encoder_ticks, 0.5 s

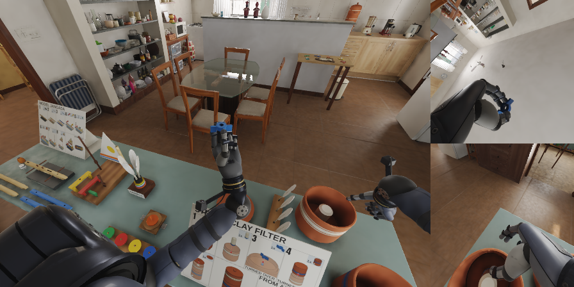R joints 69 33 -84 68 50 -68 125, 692 -242 209, 26 40 -88, 30 -90 -33, 63, tips 15 8 124, 24 86 126, 6 86 126, -10 40 66, -21 39 59. L joints 3 6 -25 111 48 66 87, 428 209 540, 0 0 100, -64 -77 0, 17, tips 16 -31 124, 23 -64 125, 6 -62 125, -10 -43 56, -22 -42 51. Torso joints 921. Base. Head 31 41. Camera 122 43 800, 64 39 -66, 52 -86 0
2830,2424,1091,2818,2618,1273,3468,63,15,8,124,24,86,126,6,86,126,-10,40,66,-21,39,59,2086,2120,1767,3308,2592,2796,3034,17,16,-31,124,23,-64,125,6,-62,125,-10,-43,56,-22,-42,51,921,0,0,2048,2402,2517

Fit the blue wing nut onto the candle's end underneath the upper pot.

2821,2418,1093,2807,2610,1279,3473,68,15,2,125,23,92,126,6,89,126,-10,39,72,-20,38,62,2086,2120,1767,3308,2592,2796,3034,2,18,-40,121,22,-55,123,6,-61,124,-10,-43,56,-21,-41,51,921,0,0,2048,2402,2517
